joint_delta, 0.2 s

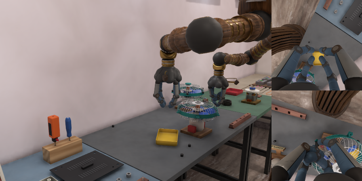R joints 53 63 -112 138 57 -97 28, 395 -118 181, -1 -1 -100, 49 87 -1, 0, tips 0 20 147, 17 1 180, 0 -24 109, -14 1 179. L joints 95 87 -102 140 80 -84 -60, 397 422 297, -1 -1 -100, 27 96 -1, 29, tips 0 25 179, 24 0 179, 0 -24 179, -24 0 179. Torso joints 479. Base. Camera -298 1415 653, 65 -72 -24, -74 -67 0

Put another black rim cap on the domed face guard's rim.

R503497489493490507496500t500510485i494500497m500498504r506500497 L500500500500500500500501t500500500i500500500m500500500r500500500 B500500500
